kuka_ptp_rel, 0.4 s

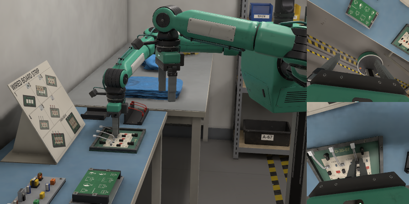R joints 91 19 -105 77 94 -75 76, 669 -65 22, 0 1 -100, -32 -95 -1, 10. L joints 124 58 -110 94 -72 98 -146, 582 388 290, 0 0 -100, 0 -100 0, 110. Torso joints 562. Base. Camera 907 1763 653, -20 -94 -27, -98 20 1

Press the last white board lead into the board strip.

R: PTP_REL {A1 -0.83, A2 -0.34, A3 -0.12, A4 -0.68, A5 -0.45, A6 0.47, A7 -0.20}
R: GRIP(0.0)
L: PTP_REL {A1 -0.14, A2 -0.16, A3 -0.03, A4 -0.29, A5 0.01, A6 -0.05, A7 -0.15}
